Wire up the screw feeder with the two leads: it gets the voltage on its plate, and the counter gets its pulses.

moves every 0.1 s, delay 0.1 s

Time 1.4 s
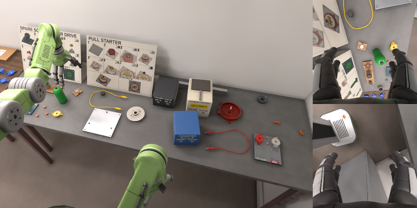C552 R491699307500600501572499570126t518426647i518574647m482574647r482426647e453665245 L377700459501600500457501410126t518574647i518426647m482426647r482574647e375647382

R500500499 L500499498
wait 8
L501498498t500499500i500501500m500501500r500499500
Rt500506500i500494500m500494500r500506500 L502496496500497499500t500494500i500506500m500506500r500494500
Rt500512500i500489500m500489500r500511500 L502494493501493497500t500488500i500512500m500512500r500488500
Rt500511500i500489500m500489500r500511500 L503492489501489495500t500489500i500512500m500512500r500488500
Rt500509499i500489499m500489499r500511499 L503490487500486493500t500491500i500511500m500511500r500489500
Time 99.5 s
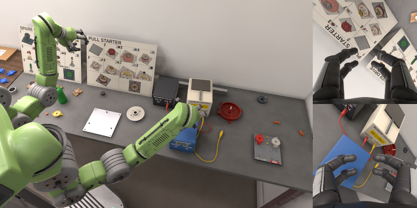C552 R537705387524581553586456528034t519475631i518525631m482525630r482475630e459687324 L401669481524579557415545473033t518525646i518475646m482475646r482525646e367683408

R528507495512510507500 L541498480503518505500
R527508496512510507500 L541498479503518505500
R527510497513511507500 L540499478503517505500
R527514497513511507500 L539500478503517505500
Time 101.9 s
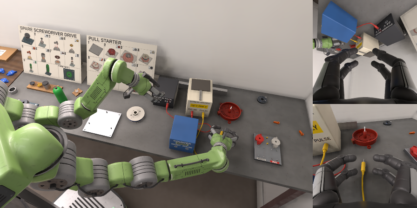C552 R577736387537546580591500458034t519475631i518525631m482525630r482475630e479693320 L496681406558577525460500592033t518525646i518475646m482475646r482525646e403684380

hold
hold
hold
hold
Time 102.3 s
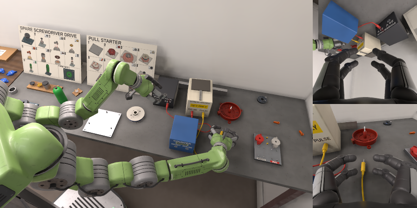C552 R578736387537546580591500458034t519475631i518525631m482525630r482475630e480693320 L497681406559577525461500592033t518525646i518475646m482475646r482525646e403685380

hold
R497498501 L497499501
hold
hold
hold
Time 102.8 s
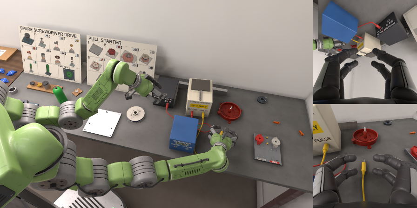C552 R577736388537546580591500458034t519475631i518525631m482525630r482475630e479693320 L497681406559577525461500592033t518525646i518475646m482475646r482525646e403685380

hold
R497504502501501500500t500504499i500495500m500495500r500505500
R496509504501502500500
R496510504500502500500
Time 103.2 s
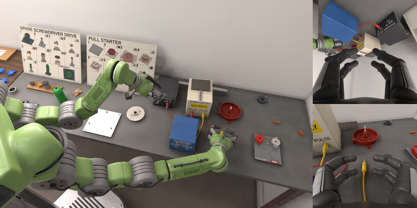C552 R577738388538546580590501457028t519478630i518522631m482522630r482478630e479694321 L497681406559577525461500592033t518525646i518475646m482475646r482525646e403685380

R498507503t500500499i500497499m500498499r500502499
R498506501t500505498i500490496m500490496r500509496
R498504500t500499500i500499500m500499500r500501500
R499502500t500503499i500493498m500493498r500507498
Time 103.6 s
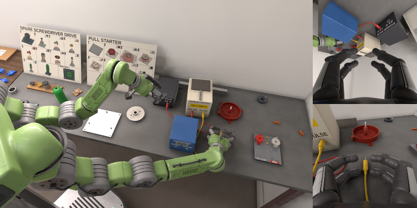C552 R576741389539546580590500456018t519481629i518515628m482515628r482484628e479695321 L497681406559577525461500592033t518525646i518475646m482475646r482525646e403685380

Rt500499501i500505502m500505502r500496502
Rt500500501m500506502r500495502
Rt500501502i500499502m500501503r500499503
Rt500506501m500497502r500503502
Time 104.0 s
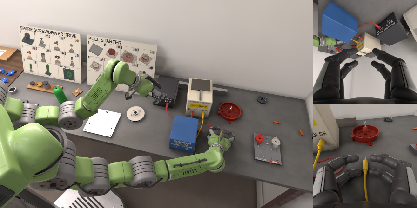C552 R577741389539546580590500456022t519481630i518519630m482518630r482482630e479695321 L497681406559577525461500592033t518525646i518475646m482475646r482525646e403685380

Rm500496501r500504501
Rt500506500i500495500m500495500r500505500
Rt500504500i500495500m500495500r500506500
Ri500495500m500495500
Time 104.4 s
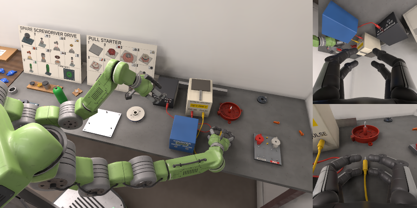C552 R577741389539546580590500456009t519488631i518512631m482513631r482487631e479695321 L497681406559577525461500592033t518525646i518475646m482475646r482525646e403685380

Rt500503500i500495500m500495500r500505500
Rt500503500i500495500m500495500r500506500
Rt500504500i500495500m500499500r500501500
Rt500504500i500496500r500501499
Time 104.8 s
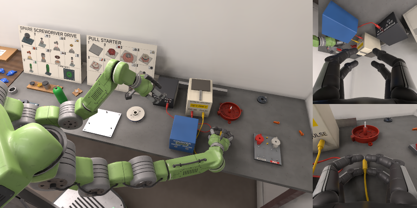C552 R577741389539546580590500456000t519491631i518507631m482511632r482489632e479695321 L497681406559577525461500592033t518525646i518475646m482475646r482525646e403685380

Rt500504500
R498501500497500502500t500501498i500496497m500494497r500506497
R498502500493500503500t500506494i500487491m500486492r500515492
R498502501492500503500t500512489i500479483m500477484r500524484
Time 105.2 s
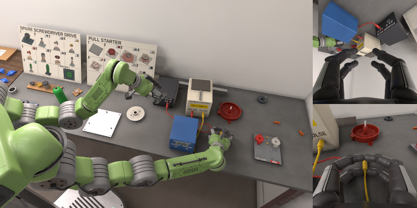C552 R577741389538551578590500456000t519493630i518505630m482511631r482489631e479693322 L497681406559577525461500592033t518525646i518475646m482475646r482525646e403685380

R498502500494500503500t500516487i500475478m500471477r500529477
R498502500497500502500i500476479
Ri500477480
hold
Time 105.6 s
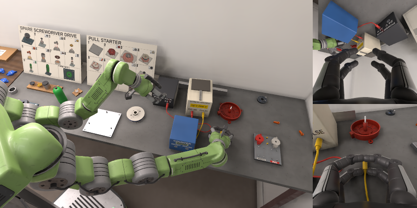C552 R577741390537556575590500456000t519494629i518504629m482511631r482489631e480691323 L497681406559577525461500592033t518525646i518475646m482475646r482525646e403685380

hold
hold
hold
hold
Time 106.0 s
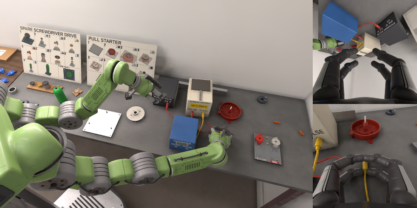C552 R577741389537556575590500456000t519494629i518504629m482511631r482489631e480691323 L497681406559577525461500592033t518525646i518475646m482475646r482525646e403685380

R498491499499499500500 L509504496
R497481497499498500500 L520509491
R492476488501497500500 L531513485
R484481476501495500500 L538516482
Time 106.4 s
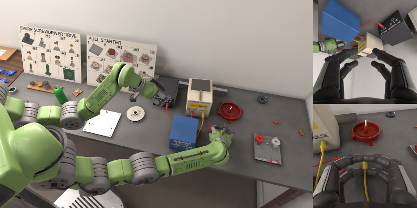C552 R575736387535556575591500458000t519494629i518504629m482511631r482489631e479690322 L505685402559577525461500592033t518525646i518475646m482475646r482525646e407683378

R477487465501494500500 L541519480
R473492460501493500500 L540520480
R472495458501492500500 L534521484
R473496457500492500500 L526521487
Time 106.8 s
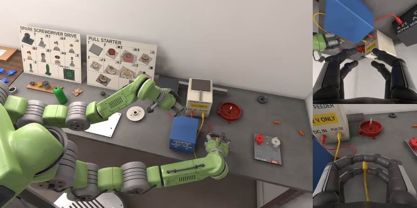C552 R565732371528556578594500466000t519494629i518504629m482511631r482489632e470694313 L522694394558577525461499592033t518525646i518475646m482475646r482525646e416678374

R474498456500493500500 L520524490
R474499456501494500500 L515525492
R471499458501493500500 L510523495
R466499463501493500500 L506518497
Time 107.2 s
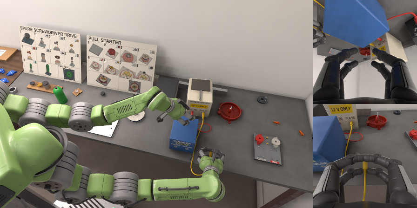C552 R551732351520555581597499476000t519494629i518504629m482511631r482489632e462696306 L530706391558577525461500592033t518525646i518475646m482475646r482525646e419678372

R459499476 L502510498
R453499489500498501500
R452499499
R456499504
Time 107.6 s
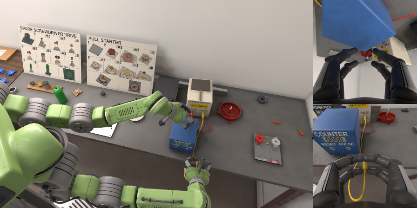C552 R534732347519555581597500478000t519494629i518504629m482511631r482489632e445699305 L531708390559577525461500592033t518525646i518475646m482475646r482525646e419678372

R470501507
R485502509
R495502507
R498501503
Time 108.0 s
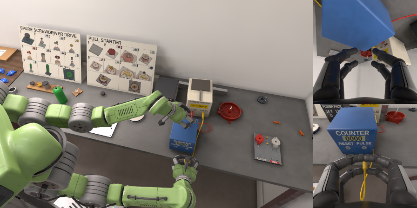C552 R526733350518555581598500478000t519494629i518504629m482511631r482489632e438700306 L531708390559577525461500592033t518525646i518475646m482475646r482525646e419678372

hold
hold
hold
hold
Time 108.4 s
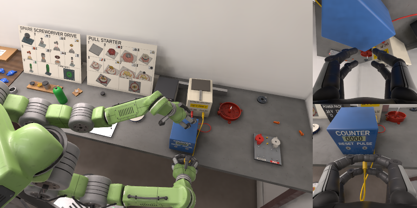C552 R526733350518555581598500479000t519494629i518504629m482511631r482489632e438700306 L531708390559577525461500592033t518525646i518475646m482475646r482525646e419678372

hold
R500500507499499500500 L498507500
R501500513498499500500 L498515500
R501500514498500500500 L498515500
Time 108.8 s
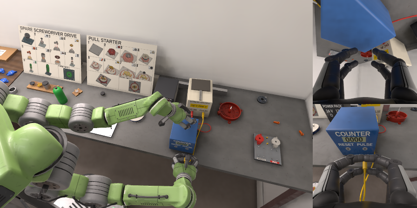C552 R527733354517557581598500480000t519494629i518504629m482511631r482489632e439700307 L531712390559577525461500592033t518525646i518475646m482475646r482525646e418680372

R501499511498500500500 L498510500
R500499509 L498508500
R500499507 L498508499
R500499505
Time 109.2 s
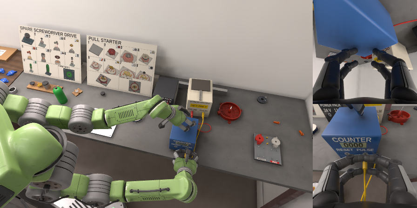C552 R527733358517558580598500480000t519494629i518504629m482511631r482489632e440700308 L531713390560576525461500592033t518525646i518476646m482475646r482525646e418681372

R501499504 L498508500i500499501
R501500504
hold
Li500498501
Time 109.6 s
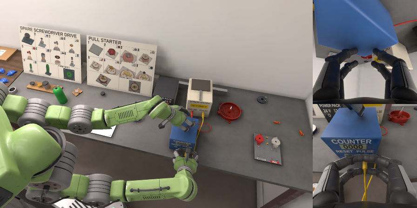C552 R528733358517558580598500480000t519494629i518504629m482511631r482489632e440700308 L531713390560576525461500592033t518526646i518476646m482475646r482525646e418681372

hold
Li500497501
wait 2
R499500500 Lt501498500i500496501
R498500497501501500500 Lt501498501i500496502
R499501497
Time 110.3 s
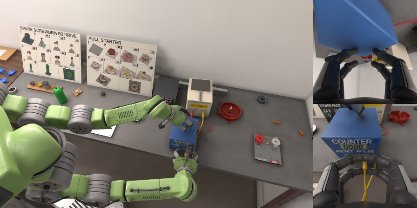C552 R527733357517558580598500479000t519494629i518504629m482511631r482489632e440700308 L531713390560576525461500592033t518524646i518475646m482475646r482525646e418681372

R499502497
hold
Lt501501500
hold
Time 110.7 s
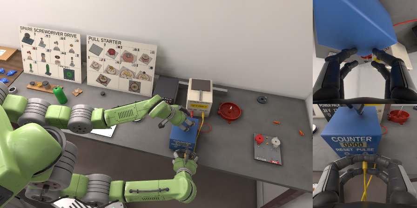C552 R527734357517557580598500479000t519494629i518504629m482511631r482489632e439700308 L531713390560576525461500592033t519525647i518476647m482475646r482525646e418681372

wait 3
R500501500
hold
Lt500501500i500496501
hold
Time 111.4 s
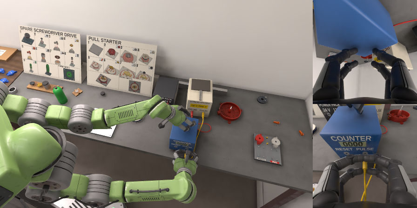C552 R527734357517557580598500479000t519494629i518504629m482511631r482489632e439700308 L531713390560576525461500592033t518525647i518476646m482475646r482525646e418681372

hold
R500499503
R501499505
R501500505
R500500504 Li500495502
R500499504
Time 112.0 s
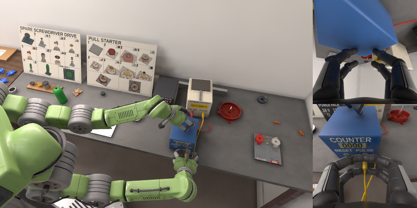C552 R528734358517558580598500479000t519494629i518504629m482511631r482489632e440700308 L531713390560576525461500592033t518525647i518476646m482475646r482525646e418681372

hold
hold
R501500504 Li500494501
hold
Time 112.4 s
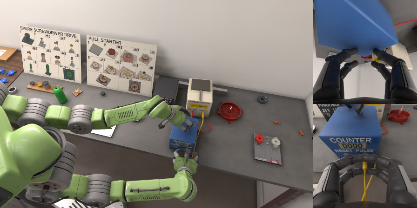C552 R528734358517558580598500479000t519494629i518504629m482511631r482489632e440700308 L531713390560576525461500592033t518526647i518476646m482475646r482525646e418681372

Lt501499499i500493501
Lt501499500i500493502
R499499500
R498499497500499499500
